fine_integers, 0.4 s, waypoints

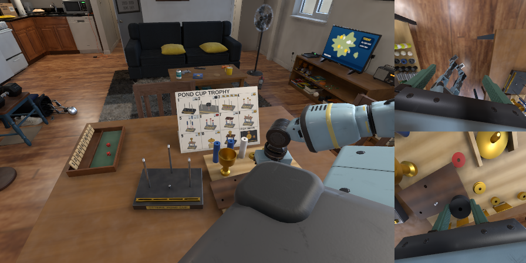R 264 -573 855, 0 0 -100, -71 -71 0, 44. L 298 261 1200, 0 1 -100, 64 -77 -1, 110. Base. Head -46 37. Camera 122 -62 1415, 56 -57 -60, -72 -70 0
26427,-57324,85456,29006,-12011,3,4409,29765,26056,119979,-29431,-10681,-60,11000,0,0,0,-8002,6413

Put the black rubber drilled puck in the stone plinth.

35624,-44906,86603,29029,-12046,1,3456,29805,26064,120013,-29441,-10682,-61,11000,1,-12,-1,-7996,6415
